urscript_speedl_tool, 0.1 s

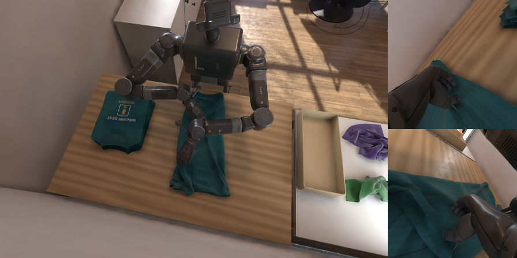R 20 1050 514, 0 100 0, 68 0 -73, 55, tips 15 12 124, 21 82 125, 4 82 126, -13 82 122, -28 84 109. L -64 1046 299, 0 100 0, 56 0 83, 20, tips 14 -29 125, 21 -65 126, 4 -64 126, -13 -65 121, -28 -67 110. Base. Camera 1070, -1 92 40, 100 1 0

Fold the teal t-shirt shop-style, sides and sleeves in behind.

speedl(in_tool([0.000, 0.000, 0.000, 0.00, 0.00, 0.00]), a=5) # right
rq_move(108) # right
set_thumb([0.000, 0.000, 0.000]) # right
set_index([0.000, 0.000, 0.000]) # right
set_middle([0.000, 0.000, 0.000]) # right
set_ring([0.000, 0.000, 0.000]) # right
set_little([0.000, 0.000, 0.000]) # right
speedl(in_tool([-0.014, -0.035, 0.003, 0.00, 0.00, 0.00]), a=5) # left
rq_move(202) # left
set_thumb([0.000, 0.000, 0.000]) # left
set_index([0.000, 0.000, 0.000]) # left
set_middle([0.000, 0.000, 0.000]) # left
set_ring([0.000, 0.000, 0.000]) # left
set_little([0.000, 0.000, 0.000]) # left
set_base([0.000, 0.000, 0.00])
